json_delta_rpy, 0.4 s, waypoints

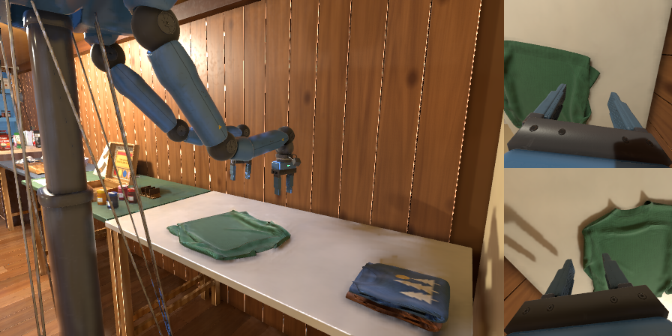R 599 -177 191, 0 0 -100, -100 8 0, 53. L 627 140 193, -5 1 -100, 100 -8 -5, 78. Base. Camera -226 -932 482, 64 74 -17, 76 -65 0

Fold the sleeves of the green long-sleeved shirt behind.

{"right": {"position": {"x": 0.7, "y": 0.3, "z": 0.5}, "rotation": {"roll": 0.0, "pitch": -0.1, "yaw": 0.0}}, "left": {"position": {"x": 1.1, "y": -0.4, "z": -0.8}, "rotation": {"roll": 0.0, "pitch": 0.0, "yaw": -0.1}, "grip": 0.86}}
